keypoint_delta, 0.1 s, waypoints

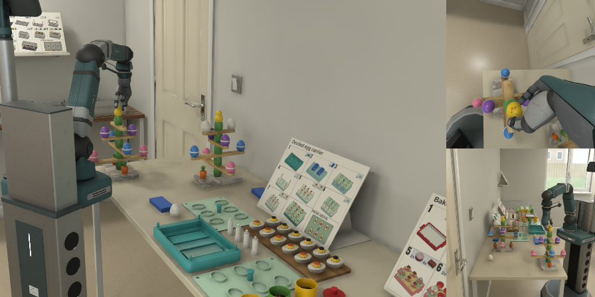R -451 439 2179, -18 80 -57, 24 60 76, 20, tips 14 22 125, 15 69 125, 7 45 63. Base. Camera 745, 1 27 96, 100 -3 0

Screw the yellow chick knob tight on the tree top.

R543501465414507581427489541t502525493i504477493m500500500 B501500500
